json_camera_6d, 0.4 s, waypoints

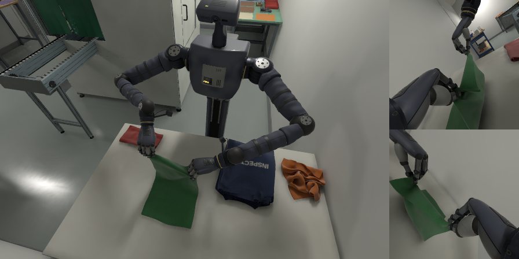R -201 116 877, -5 84 55, 13 55 -83, 0, tips 15 39 125, 23 52 126, 4 52 126, -12 47 121, -28 49 109. L -14 199 860, -48 63 61, 86 22 46, 0, tips 20 -44 124, 22 -57 127, 4 -45 124, -12 -47 121, -28 -49 109. Base. Camera 1767, -1 -66 -75
{"right": {"position": [-0.201, 0.116, 0.877], "rotation": [0.990, -0.026, 0.139, 0.130, 0.550, -0.825], "gripper": 0.000, "thumb": [0.015, 0.039, 0.125], "index": [0.023, 0.052, 0.126], "middle": [0.004, 0.052, 0.126], "ring": [-0.012, 0.047, 0.121], "little": [-0.028, 0.049, 0.109]}, "left": {"position": [-0.014, 0.199, 0.860], "rotation": [-0.156, -0.744, 0.650, 0.861, 0.220, 0.459], "gripper": 0.000, "thumb": [0.020, -0.044, 0.124], "index": [0.022, -0.057, 0.127], "middle": [0.004, -0.045, 0.124], "ring": [-0.012, -0.047, 0.121], "little": [-0.028, -0.049, 0.109]}, "base": [0.000, 0.000, 0.000]}

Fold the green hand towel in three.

{"right": {"position": [-0.190, 0.106, 0.937], "rotation": [0.991, -0.042, 0.128, 0.128, 0.595, -0.794], "gripper": 0.000, "thumb": [0.020, 0.075, 0.106], "index": [0.018, 0.030, 0.116], "middle": [0.005, 0.041, 0.120], "ring": [-0.012, 0.047, 0.121], "little": [-0.028, 0.049, 0.109]}, "left": {"position": [-0.006, 0.189, 0.908], "rotation": [-0.123, -0.748, 0.652, 0.869, 0.236, 0.434], "gripper": 0.000, "thumb": [0.019, -0.077, 0.107], "index": [0.019, -0.033, 0.116], "middle": [0.005, -0.037, 0.119], "ring": [-0.012, -0.047, 0.121], "little": [-0.028, -0.050, 0.109]}, "base": [0.000, 0.000, 0.000]}
